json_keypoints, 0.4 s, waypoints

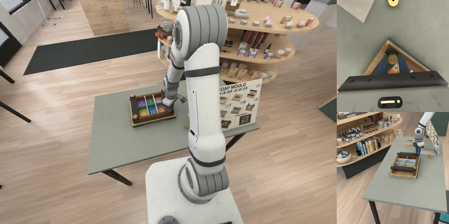R 497 30 911, 0 0 -100, -73 69 0, 25. Base. Camera -4 137 1563, 59 -11 -80, -18 -98 0
{"arm": {"points": [496.8, 30.2, 1031.5, 513.7, 14.8, 911.5, 480.6, 46.0, 911.5]}, "base": [0.0, 0.0, 0.000]}

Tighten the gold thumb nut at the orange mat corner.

{"arm": {"points": [496.9, 30.2, 1031.3, 518.7, 9.2, 911.3, 475.7, 51.6, 911.2]}, "base": [-0.1, 0.0, 0.000]}
